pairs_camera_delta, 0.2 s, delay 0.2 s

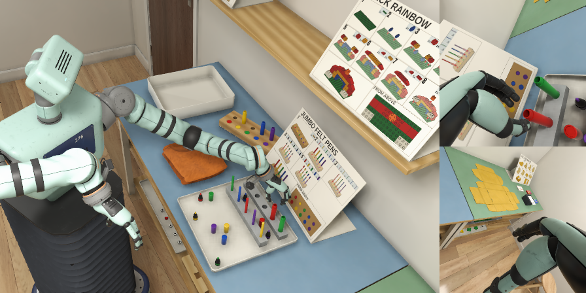R -231 209 1057, -5 74 67, 81 42 -41, 81, tips 13 -10 103, 18 89 104, 3 90 105. L 196 189 1532, -5 74 68, -99 -14 9, 30, tips 12 -18 105, 18 -61 106, 4 -61 106. Base. Camera 2064, 5 -74 -67

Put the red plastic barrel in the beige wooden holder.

R: position x=+0 y=+0 z=+0 | L: position x=+0 y=+9 z=+8 rotation rx=-0.1 ry=+0.0 rz=-0.1 grip=+1 thumb thumb_x=+0 thumb_y=+0 thumb_z=+0 middle middle_x=+0 middle_y=+0 middle_z=+0 | base forward=+0 left=+0 turn_left=+0.0
